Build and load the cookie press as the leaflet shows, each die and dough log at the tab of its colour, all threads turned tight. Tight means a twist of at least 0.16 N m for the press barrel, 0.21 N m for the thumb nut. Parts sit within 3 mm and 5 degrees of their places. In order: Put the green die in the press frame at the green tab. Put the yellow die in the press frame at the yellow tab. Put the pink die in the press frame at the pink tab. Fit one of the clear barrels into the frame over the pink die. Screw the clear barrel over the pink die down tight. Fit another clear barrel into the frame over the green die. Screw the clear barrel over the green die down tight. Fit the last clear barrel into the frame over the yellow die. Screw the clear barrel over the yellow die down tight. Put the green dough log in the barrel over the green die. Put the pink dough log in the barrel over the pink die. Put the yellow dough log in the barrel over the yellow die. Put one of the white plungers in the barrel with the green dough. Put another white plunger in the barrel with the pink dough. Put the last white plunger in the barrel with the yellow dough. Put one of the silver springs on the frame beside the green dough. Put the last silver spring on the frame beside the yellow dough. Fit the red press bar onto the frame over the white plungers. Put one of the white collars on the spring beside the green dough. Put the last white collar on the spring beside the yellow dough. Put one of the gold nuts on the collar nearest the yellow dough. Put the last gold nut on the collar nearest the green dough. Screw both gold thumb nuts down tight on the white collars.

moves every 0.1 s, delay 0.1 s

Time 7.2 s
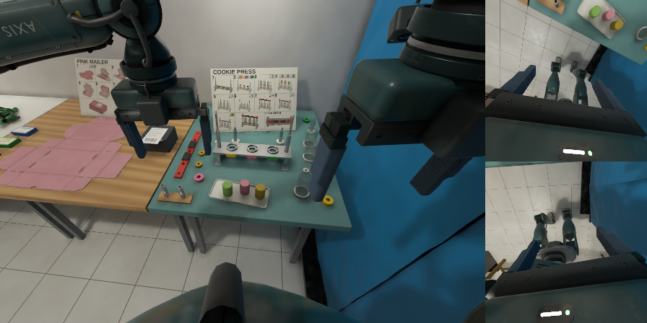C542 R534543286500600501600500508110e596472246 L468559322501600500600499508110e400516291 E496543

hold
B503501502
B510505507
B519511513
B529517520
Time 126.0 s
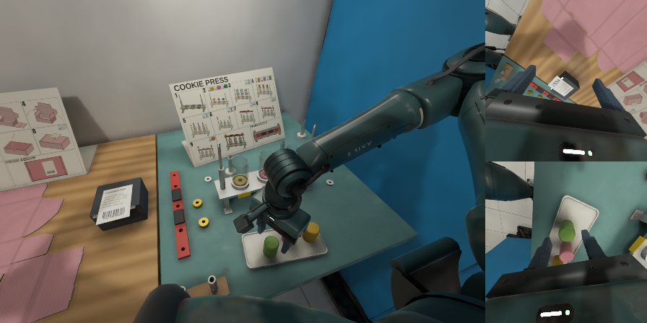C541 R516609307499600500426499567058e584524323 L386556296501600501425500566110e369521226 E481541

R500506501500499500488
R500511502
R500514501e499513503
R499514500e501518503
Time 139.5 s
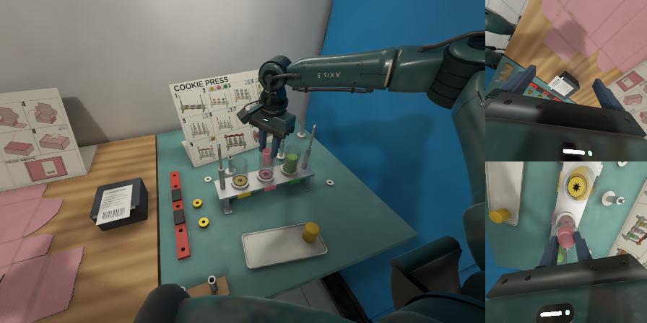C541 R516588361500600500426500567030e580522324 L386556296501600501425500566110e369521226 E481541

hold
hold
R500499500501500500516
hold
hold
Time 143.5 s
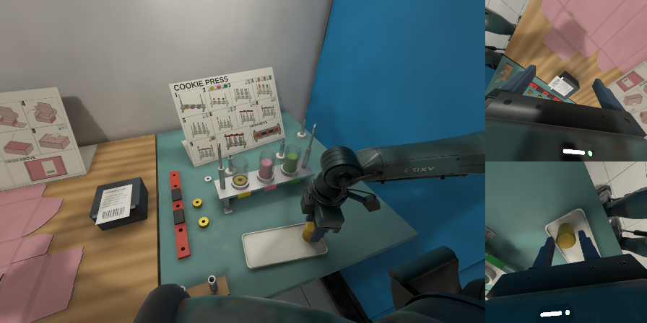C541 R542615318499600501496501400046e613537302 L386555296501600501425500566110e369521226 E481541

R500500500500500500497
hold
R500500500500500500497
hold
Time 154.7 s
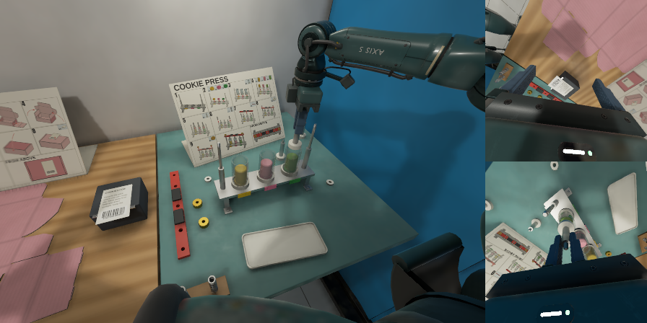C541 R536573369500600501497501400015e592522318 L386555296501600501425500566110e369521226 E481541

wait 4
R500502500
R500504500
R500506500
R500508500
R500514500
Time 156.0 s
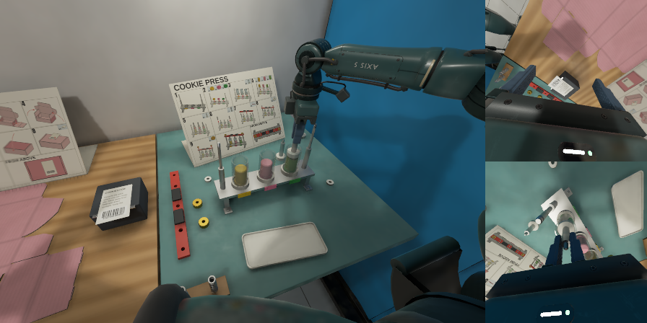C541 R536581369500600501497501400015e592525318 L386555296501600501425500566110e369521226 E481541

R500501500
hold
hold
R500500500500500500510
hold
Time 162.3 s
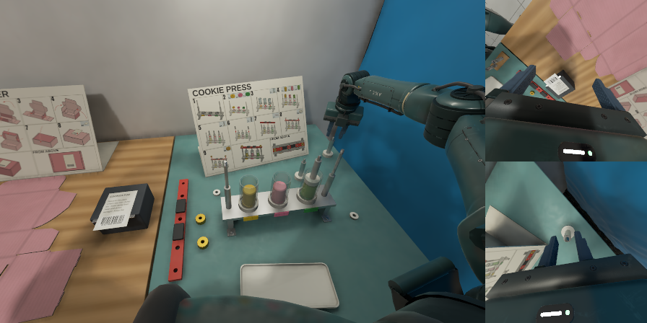C541 R583605409508597522593501463032e588540323 L386556296501600501425500566110e369521226 E481541

R500514500
R500507500
R500502500
hold
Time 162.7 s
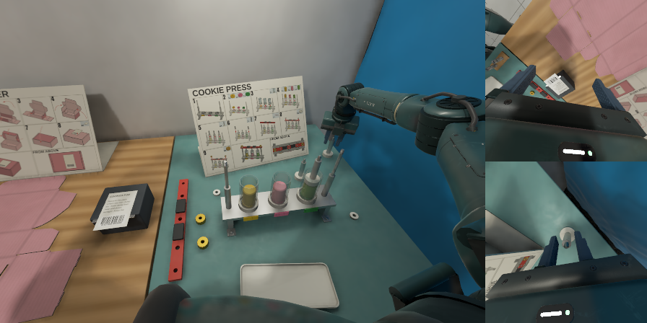C541 R582612409508597522593501463032e586543323 L386556296501600501425500566110e369521226 E481541

hold
R500500500500500500478
hold
hold
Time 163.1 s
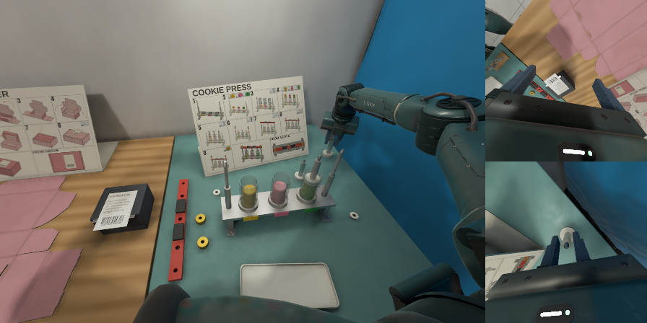C541 R582612409508597522593501463022e586543323 L386556296501600501425500566110e369521226 E481541

hold
hold
hold
R496485498
R489471494500500500490
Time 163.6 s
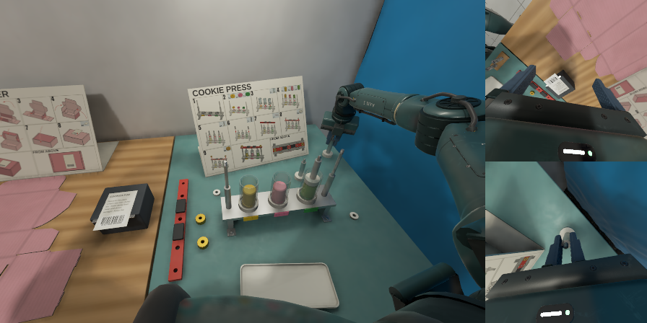C541 R582612408508597522593501463015e586543323 L386556296501600501425500566110e369521226 E481541

R478467487e514477492
R467472481e512477493
R460476477499500500500e510481492
R459479474e507487495
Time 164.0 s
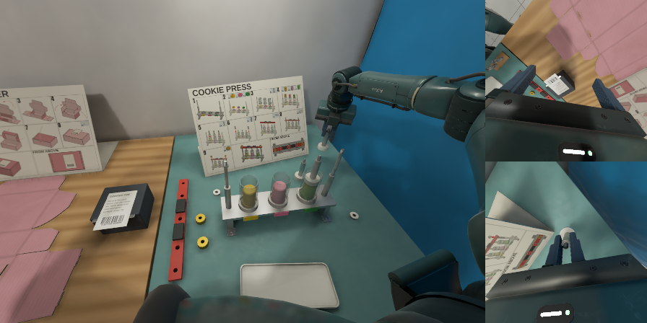C541 R571598402508597523593501463015e592534320 L386555296501600501425500566110e369521226 E481541

R460481472
R460482471
R461481470
R462480468
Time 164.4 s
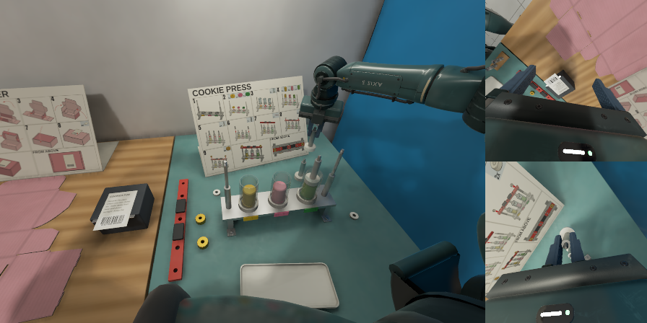C541 R554590389508597523593501463015e595529318 L386556296501600501425500566110e369521226 E481541

R465480465
R467481463
R470481461e500488497
R473481459e500487497
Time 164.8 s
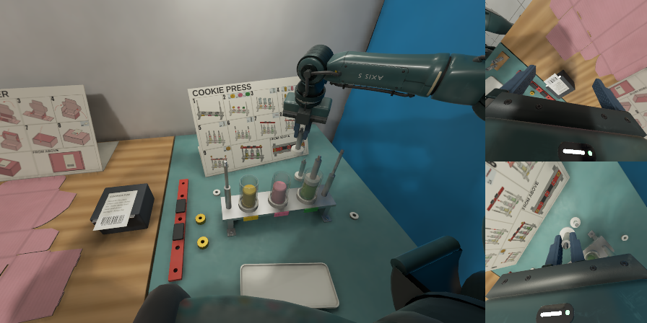C541 R539581373508597523593501463015e595525317 L386556296501600501425500566110e369521226 E481541

R475481457e500488497
R477480456
R478481455
R480483456
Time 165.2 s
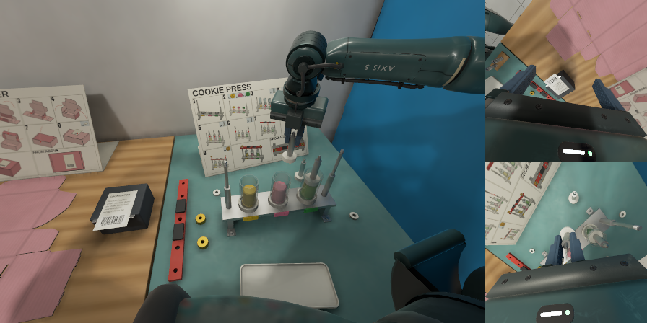C541 R529573354508597523593501463015e595520315 L386556296501600501425500566110e369521226 E481541

R485490464
R490498475
R494505487
R497509496
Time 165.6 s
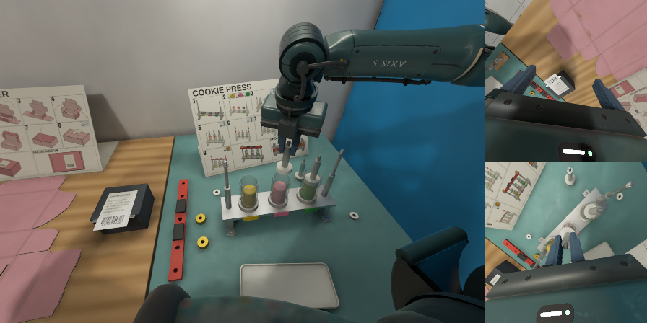C541 R524570340508597523593501463015e594517315 L386556296501600501425500566110e369521226 E481541

R499509500
R500506500
hold
hold
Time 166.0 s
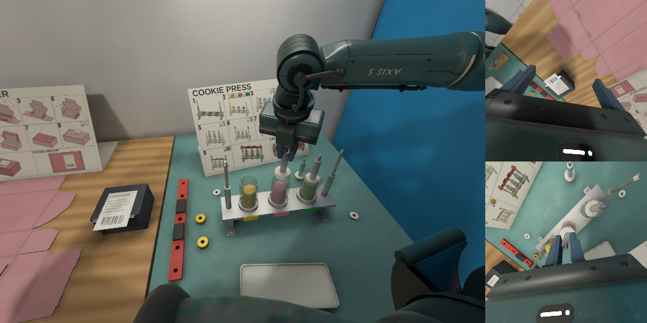C541 R523573339508597522593501463015e593518316 L386556296501600501425500566110e369521226 E481541

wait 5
R501503501
R501505501501500500500
R501507500
R500508499
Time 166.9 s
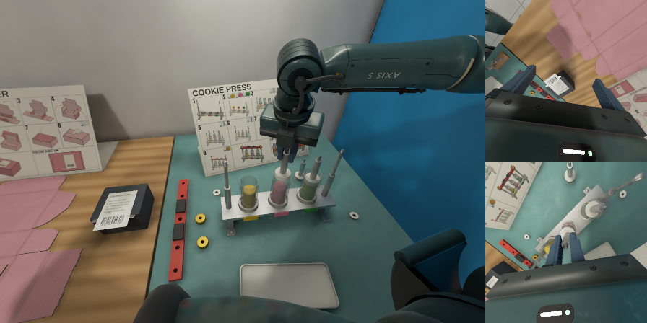C541 R523574340508597523593501463015e593518316 L386556296501600501425500566110e369521226 E481541

R500514500
R500519500e499504502
R500516500
R500508500
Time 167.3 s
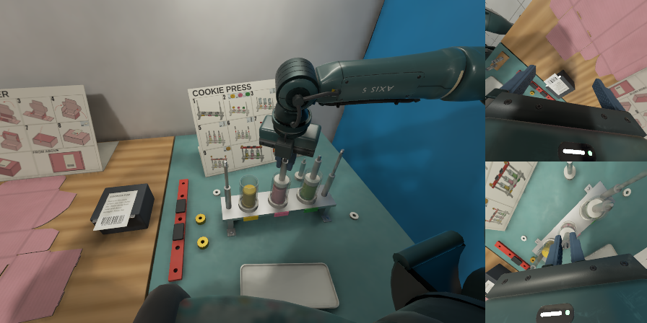C541 R523581339508597523593501463015e593520317 L386556296501600501425500566110e369521226 E481541

R500503500
hold
hold
R500500500500500500517
hold
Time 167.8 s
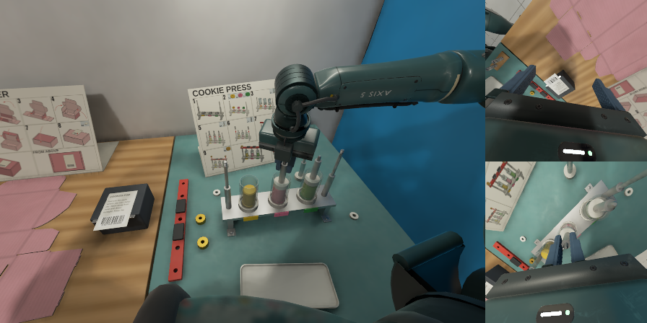C541 R523582340508597523593501463015e593521317 L386556296501600501425500566110e369521226 E481541

hold
R500500500
hold
hold
R500490500
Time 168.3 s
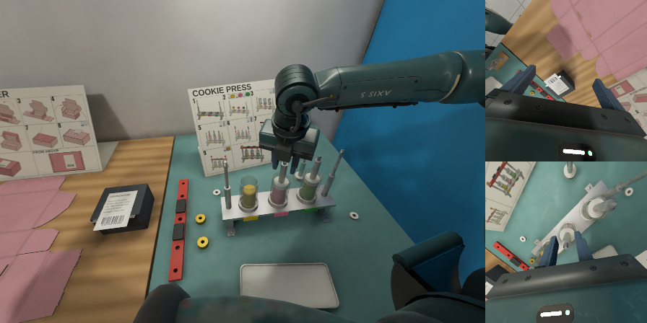C541 R523582340508597523593501463032e593521317 L386556296501600501425500566110e369521226 E481541

R500471500
R504465506499500501500
R512474517497500501500
R519493527496500501500
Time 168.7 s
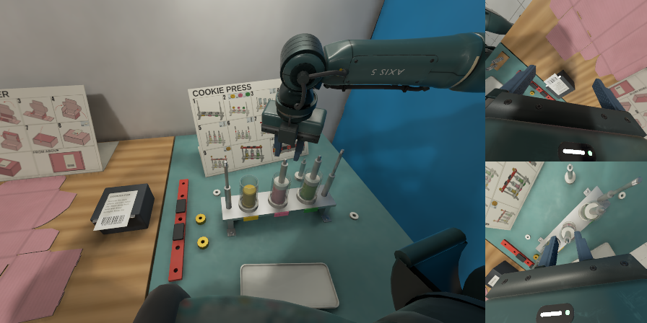C541 R525571342507597522593501464032e594518316 L386556296501600501425500566110e369521226 E481541

R523512532495500502500
R525524534494500502500
R525526534494500502500e505511499
R524526534495500502500e502510501
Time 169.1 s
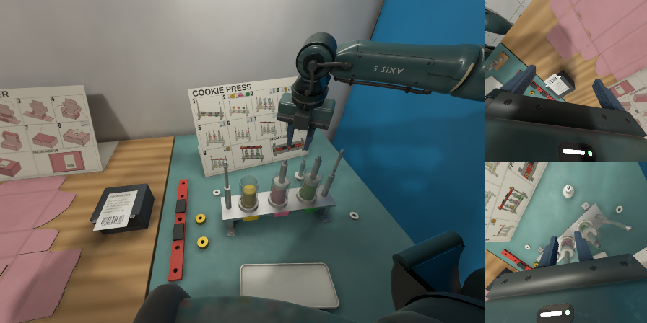C541 R535577356505599513593501463032e599523314 L386556296501600501425500566110e369521226 E481541

R524526533495500503500e499510503
R523529531494500503500
R521533528495500502500
R516533520496500502500
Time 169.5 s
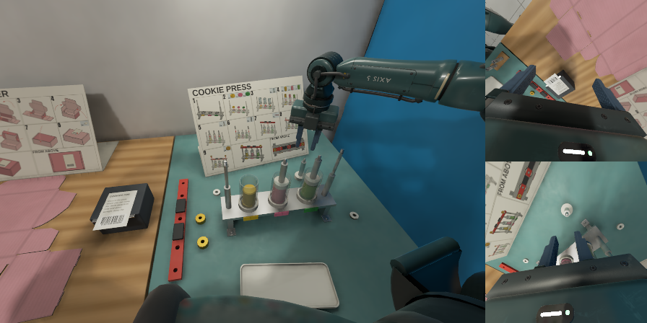C541 R545589370501600504593501463032e598527315 L386555296501600501425500566110e369521226 E481541

R509530511
R503521505500500500500
R501510501
R500502500
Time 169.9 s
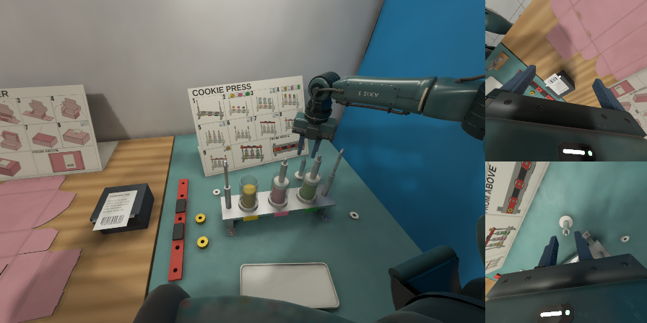C541 R548600375499600501593501463032e596532317 L386555296501600501425500566110e369521226 E481541

hold
hold
hold
R500505500
R499512499
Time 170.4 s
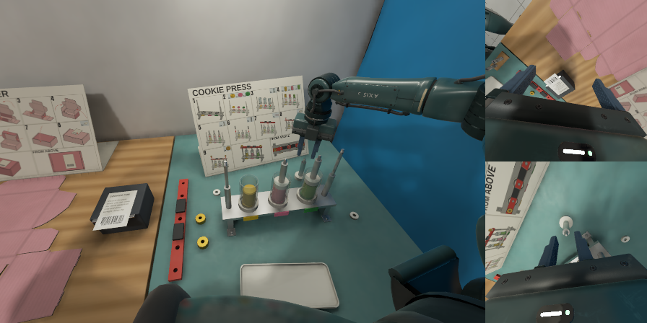C541 R548600375499600501593501463032e596532317 L386555296501600501425500566110e369521226 E481541

R499522499
R500528500
R501524500
R500514500
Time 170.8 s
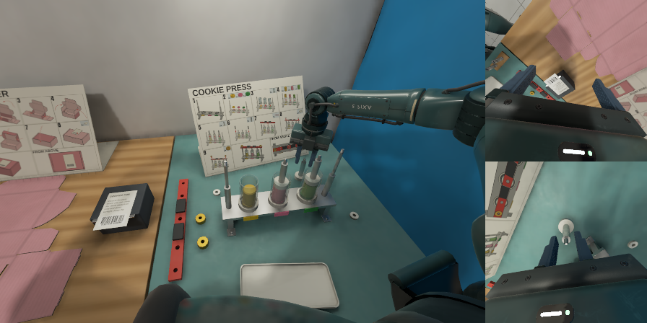C541 R548610375499600501593501463032e595535318 L386555296501600501425500566110e369521226 E481541

R500506500
hold
hold
hold
R499499500500500500478
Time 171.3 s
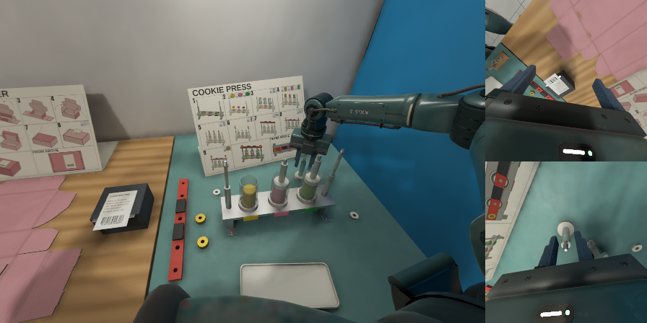C541 R548613375499600501593501463032e595537319 L386555296501600501425500566110e369521226 E481541

hold
hold
hold
hold
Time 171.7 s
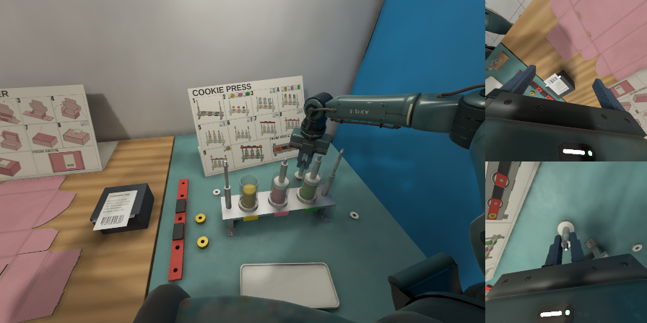C541 R548612375499600501593501463016e595537319 L386555296501600501425500566110e369521226 E481541

hold
R500500500500500500493
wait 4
R488491498
R475482495
R465474492e486486508
R461471491
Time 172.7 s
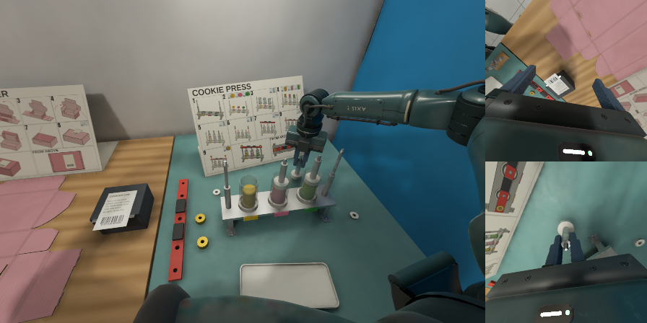C541 R542609374499600501593501463015e593535320 L386555296501600501425500566110e369521226 E481541

R461469488
R461469484
R464467482
R466467478
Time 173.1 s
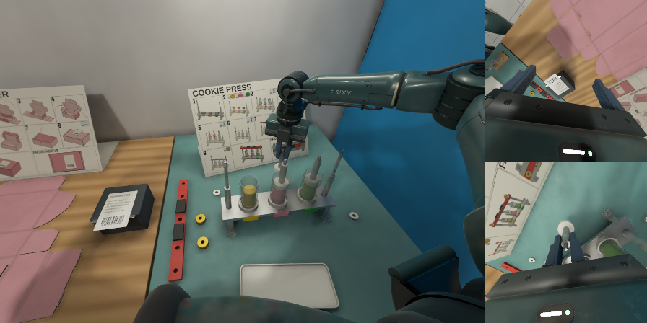C541 R526596368500600501593501463015e586529323 L386556296501600501425500566110e369521226 E481541

R469467474e488483502
R472468471e489480500
R475468467
R478468464
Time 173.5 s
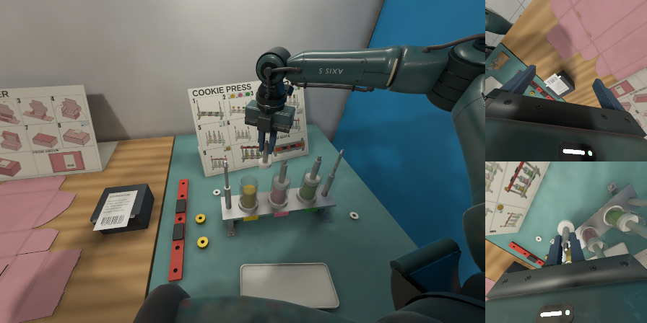C541 R512581356500600501593501463015e581522324 L386556296501600501425500566110e369521226 E481541

R481469462
R483474463
R487490470
R492506480
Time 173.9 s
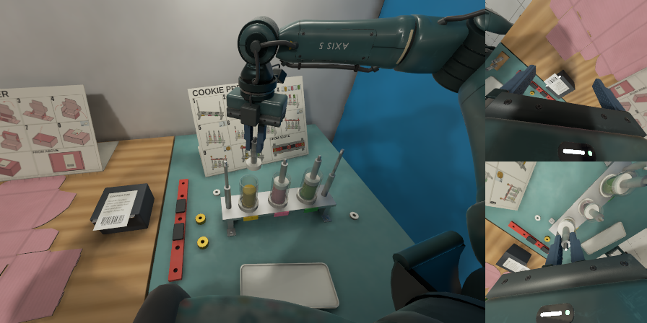C541 R504568340500600502593501463015e578514323 L386555296501600501425500566110e369521226 E481541

R497513491
R499512498
R500509500
R500506500
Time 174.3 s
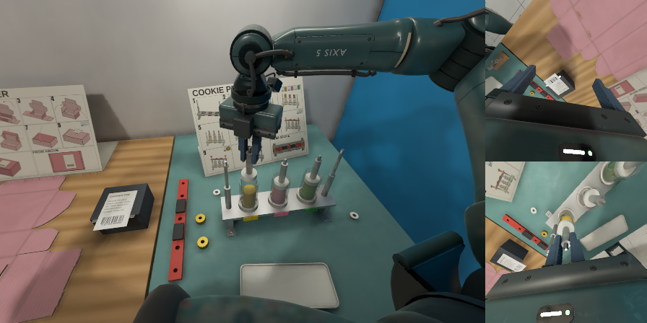C541 R502572334500600501593501463015e577515323 L386555296501600501425500566110e369521226 E481541

hold
hold
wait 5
R500501500
R500503500
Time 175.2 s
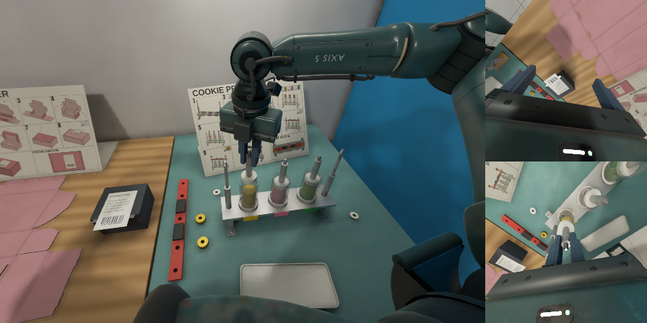C541 R502574334500600501593501463015e577516324 L386556296501600501425500566110e369521226 E481541

R501506500
R501509500501500500500
R500514499
R500519499e498504502
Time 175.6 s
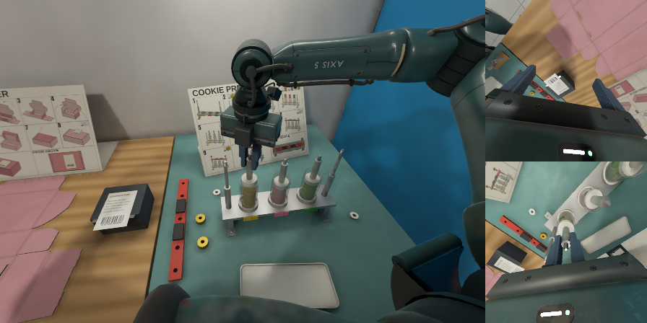C541 R502577334499600502593501463015e577517324 L386556296501600501425500566110e369521226 E481541

R500516500
R499508500
R500503500
hold
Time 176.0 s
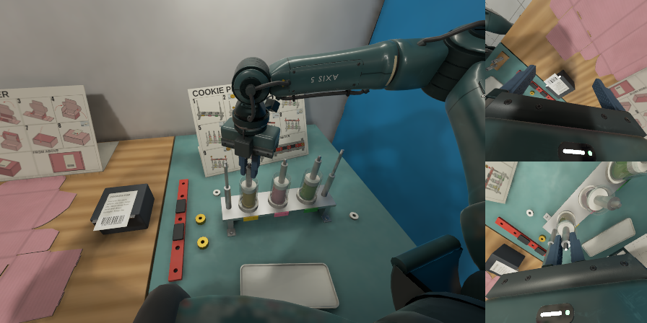C541 R502583334499600502593501463015e577519325 L386556296501600501425500566110e369521226 E481541

hold
R500500500
R500500500500500500516
hold
hold
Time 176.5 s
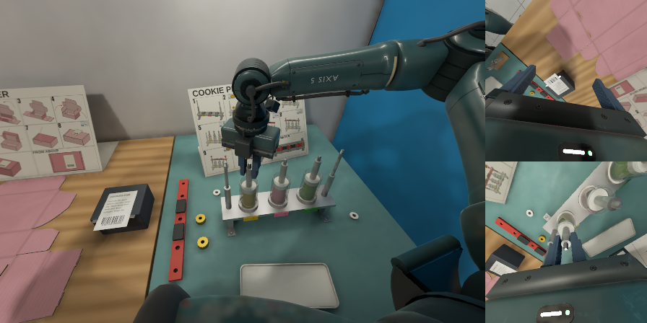C541 R502583334499600502593501463023e577519325 L386556296501600501425500566110e369521226 E481541

hold
R500497500
R500481500
R498464498
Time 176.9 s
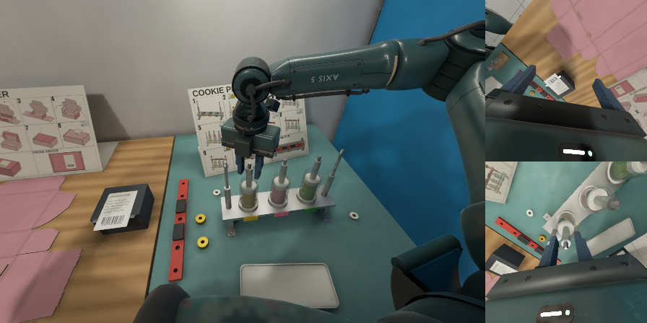C541 R502581334500600502593501463031e577519324 L386556296501600501425500566110e369521226 E481541

R492465487
R485477474499500500500
R480495465e481488501
R477509461
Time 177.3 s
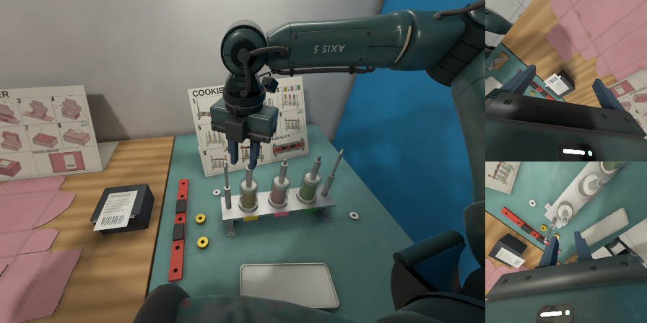C541 R498569327499600501593501463031e574513323 L386556296501600501425500566110e369521226 E481541

R476516459499500499500
R476517458
R475517459
R475517460
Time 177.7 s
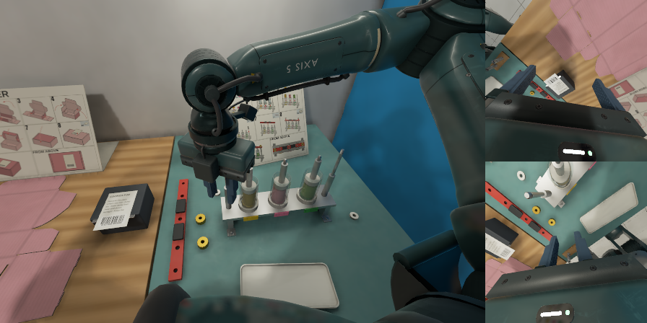C541 R488576308501600501593500463031e562511325 L386556296501600501425500566110e369521226 E481541

R475517459e460497500
R475516459e458497497
R475516459500500501500e456499495
R475517459
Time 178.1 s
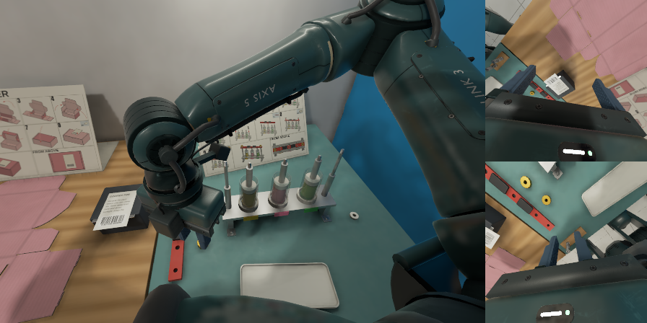C541 R477583290500600500593500463031e544509325 L386555296501600501425500566110e369521226 E481541

R476519460
R477522462
R480529468
R484535474
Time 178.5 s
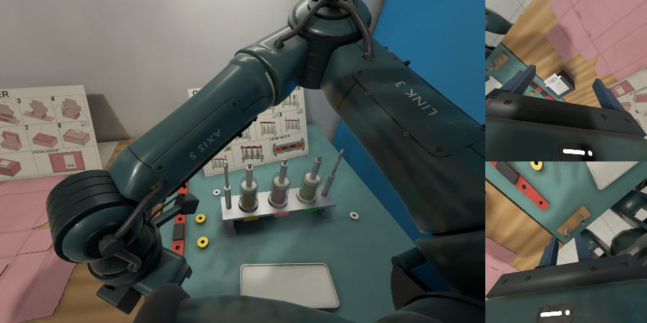C541 R467593273500600500593500463031e523512320 L386556296501600501425500566110e369521226 E481541

R490534484
R496527493
R499515498
hold
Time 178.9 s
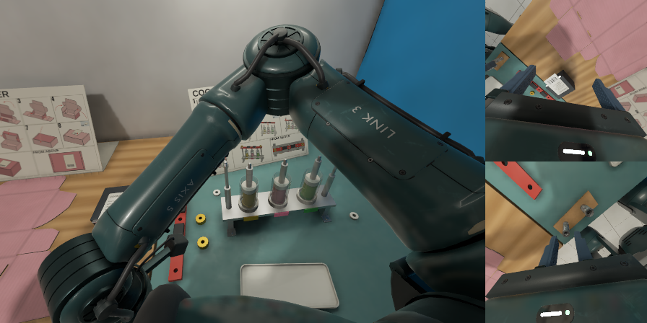C541 R464606267500600500593500463031e511520317 L386556296501600501425500566110e369521226 E481541

R500500500
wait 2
R500505501
R500511501e497503499
R500517500e495505498
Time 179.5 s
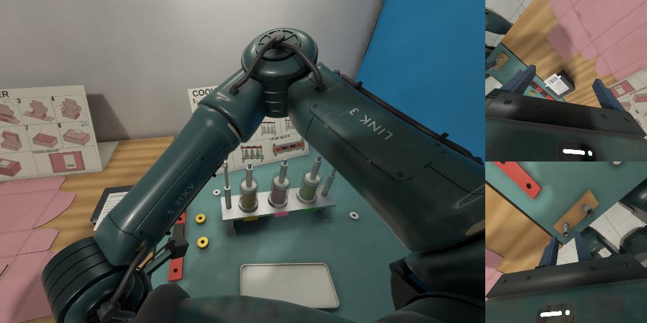C541 R463607267500600500593500463031e510521317 L386556296501600501425500566110e369521226 E481541

R500518500
R500514500
R500509500
hold
